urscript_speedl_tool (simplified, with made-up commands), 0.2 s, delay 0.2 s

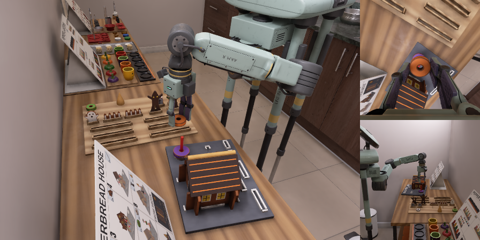R 10 456 644, 0 100 0, 68 0 73, 47. Base. Camera 618, 2 59 81, 100 -3 0

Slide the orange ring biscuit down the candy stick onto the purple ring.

speedl(in_tool([-0.006, -0.004, 0.075, 0.00, 0.00, 0.00]), a=5)
rq_move(158)
set_base([0.000, 0.000, 0.00])
